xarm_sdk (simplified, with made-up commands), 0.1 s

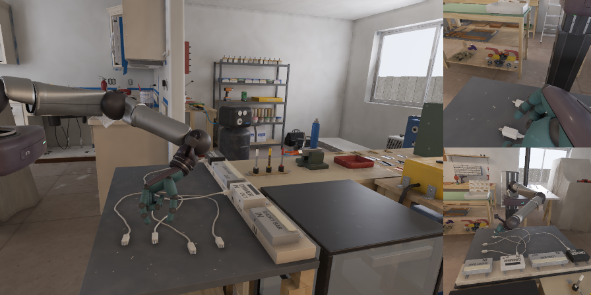R 473 -182 53, -4 -57 -82, -100 7 0, 22, tips 15 21 124, 15 73 125, 6 43 74, -10 40 66, -21 39 59. Base. Camera 449 -810 394, 27 93 -25, 96 -27 3
arm.set_servo_cartesian([472.9, -181.9, 53.4, -179.7, -35.1, -94.5])
arm.set_gripper_position(197)
arm.move_thumb(15.2, 20.9, 124.3)
arm.move_index(15.2, 73.2, 125.5)
arm.move_middle(6.0, 43.1, 73.8)
arm.move_ring(-9.8, 39.9, 66.0)
arm.move_little(-21.2, 39.2, 59.3)
base.move(0.0, 0.0, 0.0)

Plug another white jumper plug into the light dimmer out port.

arm.set_servo_cartesian([467.6, -182.6, 42.9, -179.7, -35.2, -94.9])
arm.set_gripper_position(151)
arm.move_thumb(15.2, 25.9, 124.3)
arm.move_index(15.2, 68.2, 125.5)
arm.move_middle(5.9, 43.5, 73.5)
arm.move_ring(-9.9, 39.8, 66.0)
arm.move_little(-20.9, 39.1, 59.3)
base.move(0.2, 0.0, 0.0)
